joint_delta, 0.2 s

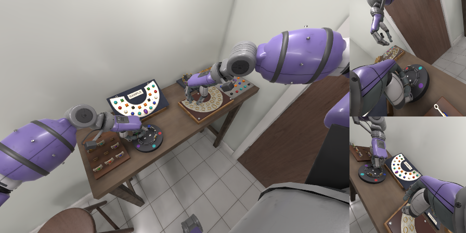R joints 92 92 -82 124 75 -40 11, 420 -320 127, 0 0 -100, 90 43 0, 15, tips 15 32 125, 24 62 126, 6 62 125, -10 40 66. L joints 85 21 -79 81 97 -55 -54, 457 -72 23, -4 -12 -99, 17 98 -13, 0, tips 18 -36 106, 19 -54 108, 7 -45 63, -10 -43 56. Torso joints 431. Base. Head -34 52. Camera 149 -42 507, 51 -34 -79, -56 -83 0

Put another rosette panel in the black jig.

Rt499500500i500500500m500500500r500500500 L500500500500500500500505t500503500i499493500m500500505r500501504
